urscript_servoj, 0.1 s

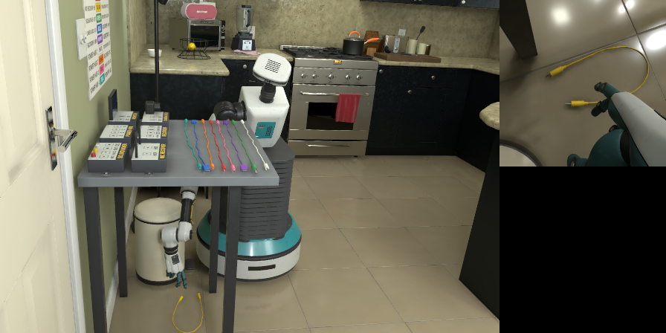R joints 16 25 64 37 -52 -43, 265 -432 125, -52 -20 -83, 74 39 -55, 85, tips 15 26 124, 26 141 100, 4 111 124, -10 40 66, -22 39 59. Torso joints 15. Base. Camera 2102 -585 1338, -91 24 -34, 24 97 6
servoj([0.2801, 0.4343, 1.1106, 0.6382, -0.9141, -0.7435])
rq_move(29)
set_thumb([0.015, 0.026, 0.124])
set_index([0.026, 0.141, 0.100])
set_middle([0.004, 0.111, 0.124])
set_ring([-0.010, 0.040, 0.066])
set_little([-0.022, 0.039, 0.059])
set_torso([0.015])
set_base([0.000, 0.000, 0.0000])

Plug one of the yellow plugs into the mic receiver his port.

servoj([0.2825, 0.3995, 1.0562, 0.5976, -0.8176, -0.6765])
set_little([-0.021, 0.039, 0.059])
set_base([0.000, 0.000, 0.0005])
